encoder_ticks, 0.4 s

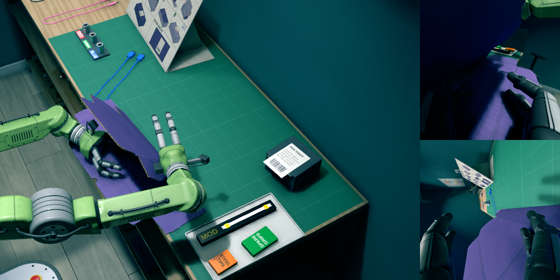R joints 15 5 57 29 112 -112 127, 605 -91 954, 23 94 -25, -6 -24 -97, 126, tips 18 -74 147, 18 74 147, -18 67 149, -18 -74 147. L joints 2 -24 40 65 102 -73 20, 511 -5 831, 49 -85 -19, -86 -50 6, 60, tips 18 38 147, 18 -38 147, -18 -39 147, -18 38 147. Torso joints 676. Base. Camera 205 -1008 2033, 35 58 -73, 86 -51 0
2223,2104,2699,2375,3321,777,3490,126,18,-74,147,18,74,147,-18,67,149,-18,-74,147,2074,1775,2508,2791,3210,1222,2278,60,18,38,147,18,-38,147,-18,-39,147,-18,38,147,676,0,0,2048

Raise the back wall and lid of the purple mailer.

2206,2106,2673,2373,3270,809,3458,126,18,-74,147,18,74,147,-18,76,146,-18,-74,147,2074,1783,2502,2775,3203,1221,2290,60,18,37,147,18,-38,147,-18,-60,147,-18,38,147,675,0,0,2048
